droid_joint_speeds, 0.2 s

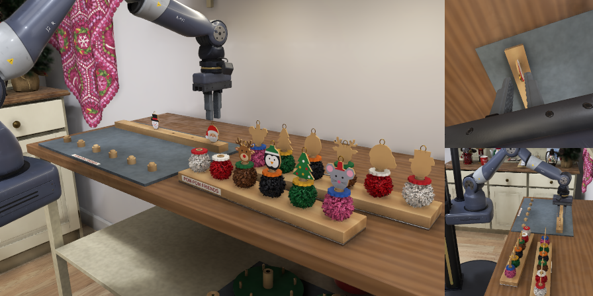R joints 26 55 57 0 69 -99, 579 -256 111, -1 0 -100, -96 29 1, 20. Torso joints 518. Base. Camera -411 -767 348, 86 42 -29, 43 -90 -3

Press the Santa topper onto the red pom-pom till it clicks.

[-0.03, 0.05, -0.05, 0.00, 0.00, 0.03, 0.82, 0.000, 0.000, 0.000, 0.00]
